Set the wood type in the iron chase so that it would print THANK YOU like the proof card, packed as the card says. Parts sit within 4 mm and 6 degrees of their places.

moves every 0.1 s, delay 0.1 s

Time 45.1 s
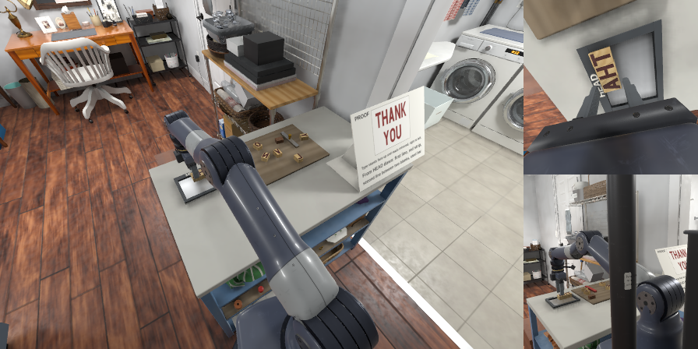C547 R436660402501600501550500413044e484580334 E488547

R548481517500517501500
R555492520500520500500
R557498521499521500500
R556499521500522500500
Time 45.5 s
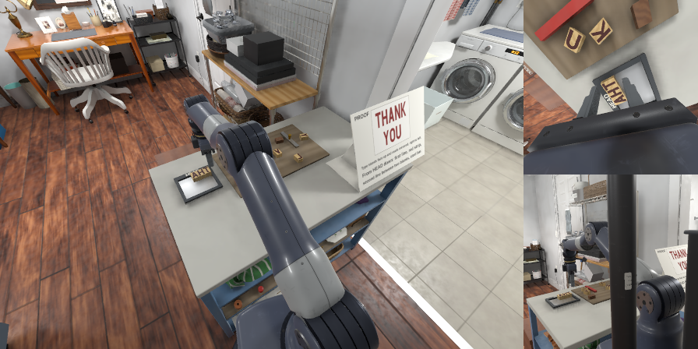C547 R457653410500600500525500403044e496573337 E488547

R557499521500522500500
R557499521500521500500
R559499522500522500500
R558500521500521500500
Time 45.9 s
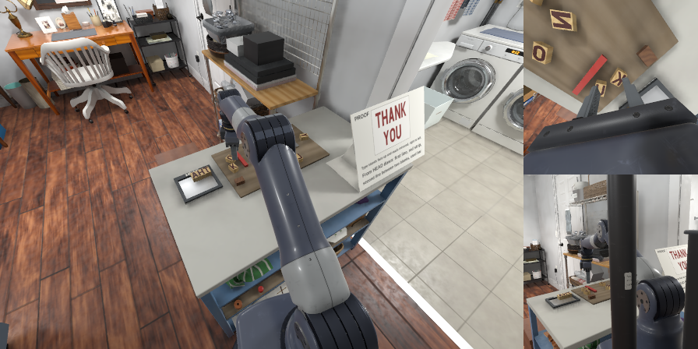C547 R482653420500600500492500400044e508573342 E488547

R552503519500519500500
R545507517500517500500
R532512512501512500500
R519516506501507500500
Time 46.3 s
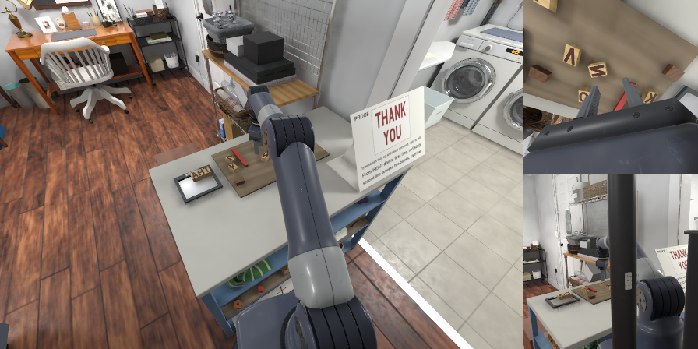C547 R503655428500600500465499406044e517578346 E488547

R509511502
hold
hold
hold
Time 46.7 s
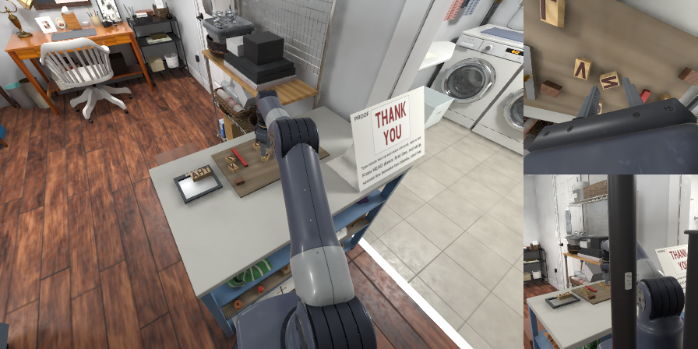C547 R506659429500600500461500408044e518579347 E488547

hold
hold
R500500499
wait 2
R500499499
hold
R500503501500501500500
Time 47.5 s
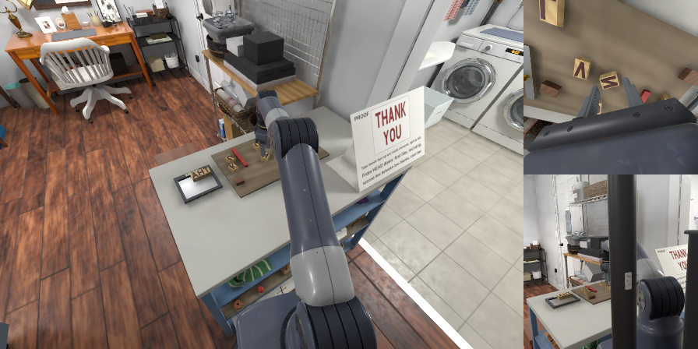C547 R506659429500600500461500408044e518579347 E488547

R500512503
R500518503
R500518501500500500500
R500513500
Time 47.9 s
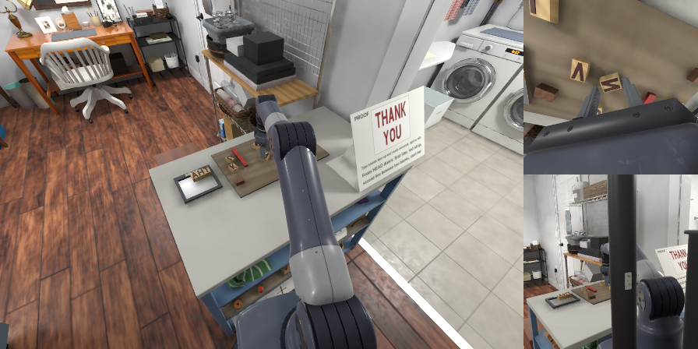C547 R506666430500600500460500408044e518584349 E488547

hold
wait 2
R501499499500500500460
R501500499500500500460
R500500499500500500460
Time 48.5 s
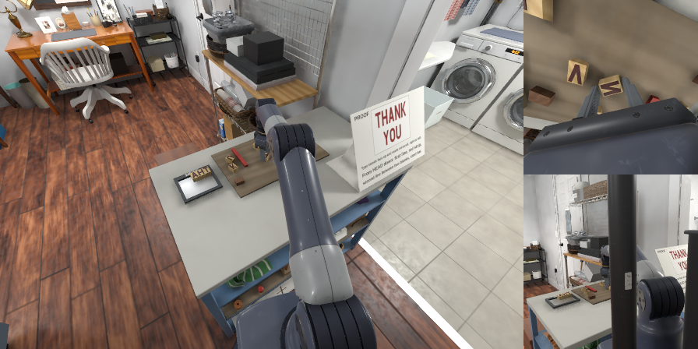C547 R506668430500600500460500408044e518584349 E488547

R500499499
R500499499500500500460
R501499499500500500464
hold
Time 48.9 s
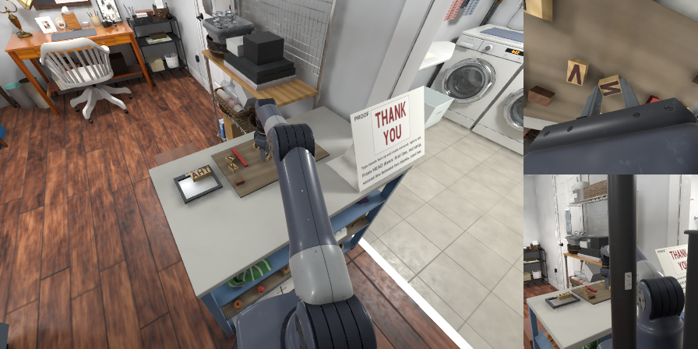C547 R506668430500600500460500408035e518584349 E488547

hold
R500490499
R500474499
R489463494500496500500
R472462487500490500500
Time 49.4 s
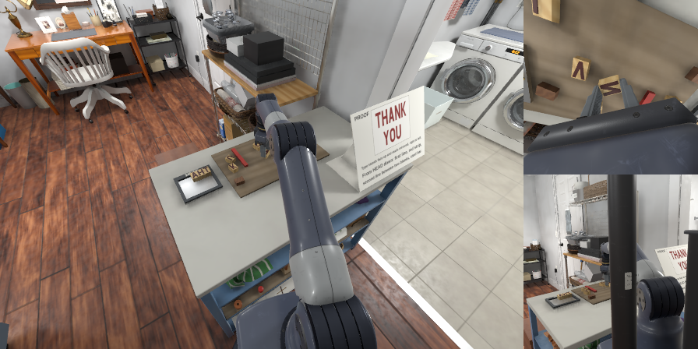C547 R504658429500600500463500407035e517580347 E488547

R455473480500485500500
R445487475500481500500
R440496473500478500500
R440499473500478500500
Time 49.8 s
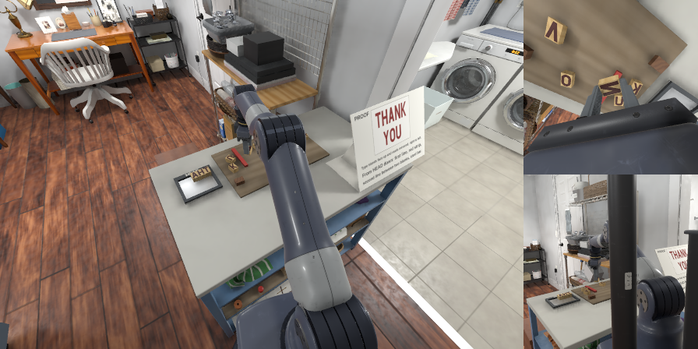C547 R482651420500600500489500401035e506573341 E488547

R438499472500478500500
R440499473500478500500
R439499473500478501500
R439499473500478501500
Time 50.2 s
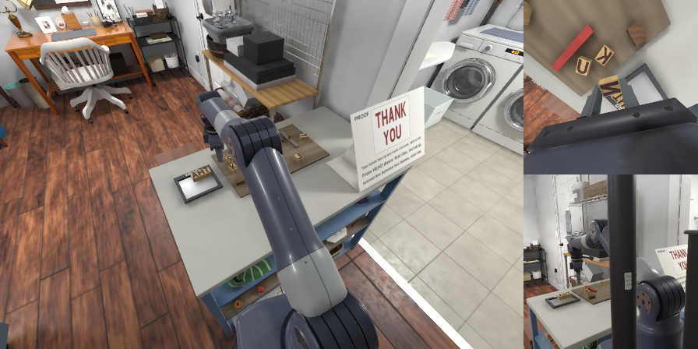C547 R455651409501600500522500403035e493573335 E488547

R441502474500479500500
R446508475500480500500
R459515481500485501500
R476521489500491501500
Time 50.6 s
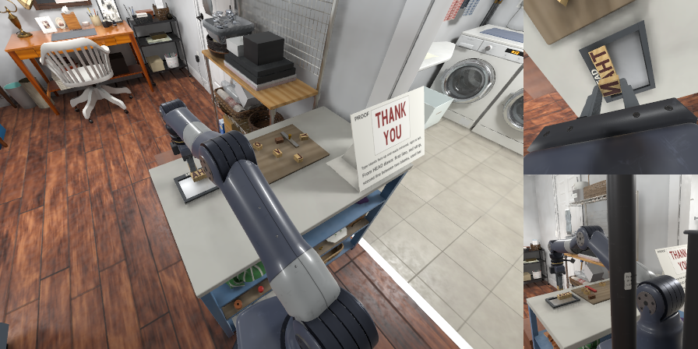C547 R432655399501600500549500413035e481580332 E488547

R490518495
R498508498500499500500
hold
R501499499
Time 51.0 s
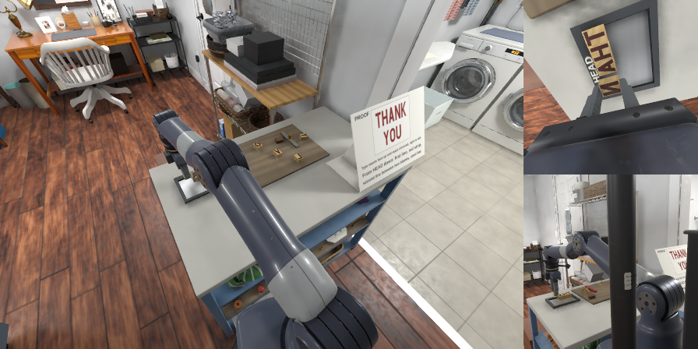C547 R428660398501600500552500415035e479583332 E488547

hold
hold
hold
R502499500
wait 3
